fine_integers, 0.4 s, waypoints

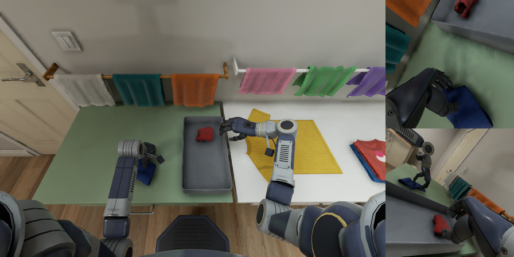R 486 -155 953, 17 44 -88, 33 82 47, 37, tips 15 21 124, 21 73 125, 4 73 125, -13 73 122, -28 76 109. L 412 214 844, -22 22 -95, -93 26 27, 44, tips 15 -17 124, 21 -77 126, 4 -76 126, -12 -77 122, -28 -79 109. Base. Head 0 55. Camera 105 0 1559, 57 0 -82, 0 -100 0
48579,-15454,95281,5558,29126,7259,3688,1476,2087,12439,2119,7294,12519,393,7256,12514,-1265,7311,12175,-2768,7556,10930,41215,21390,84396,18256,-24563,-4821,4412,1476,-1733,12442,2070,-7656,12560,428,-7634,12551,-1236,-7689,12157,-2800,-7890,10946,0,0,0,-5,9607

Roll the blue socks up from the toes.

48612,-15456,95257,5559,29128,7254,3712,1487,2077,12441,2113,7224,12515,396,7262,12510,-1262,7317,12172,-2757,7502,10929,40668,20710,84345,17969,-24781,-5281,4747,1479,-1537,12442,2067,-7695,12558,430,-7802,12546,-1234,-7776,12158,-2796,-7975,10944,0,5,-1,0,9607
